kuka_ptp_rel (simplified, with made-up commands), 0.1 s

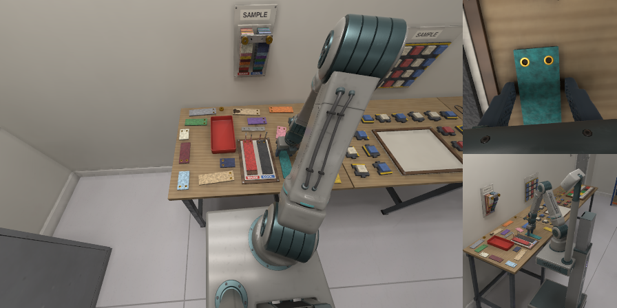R joints 22 30 -1 130 11 14 -31, 430 -149 14, 10 0 -99, -5 -100 0, 58. Torso joints 495. Base. Head -5 56. Camera -6 144 695, 56 -5 -83, -9 -100 0

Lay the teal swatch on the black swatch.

PTP_REL {A1 -0.11, A2 -0.01, A3 -0.05, A4 0.02, A5 -0.04, A6 0.00, A7 0.08}
GRIP(36.9)
